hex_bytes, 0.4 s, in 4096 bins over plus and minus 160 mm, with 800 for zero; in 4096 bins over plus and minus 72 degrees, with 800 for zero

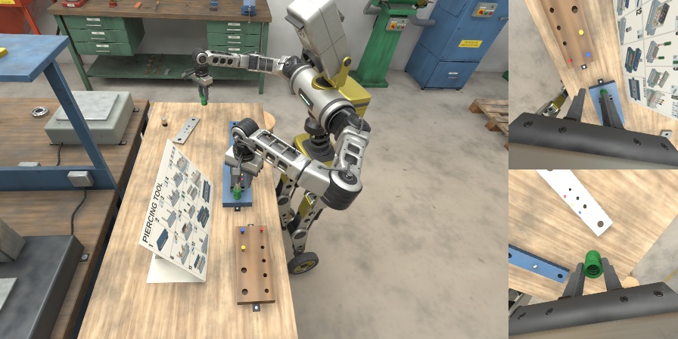R -219 770 1230, 0 100 0, -70 0 71, 31. L 1 677 581, 0 100 -1, -90 0 44, 29. Base. Camera 921, 4 73 69, 100 -5 0

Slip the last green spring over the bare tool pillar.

B2B4A57DD8007F76F7FEE800800800800800800BD6800800800
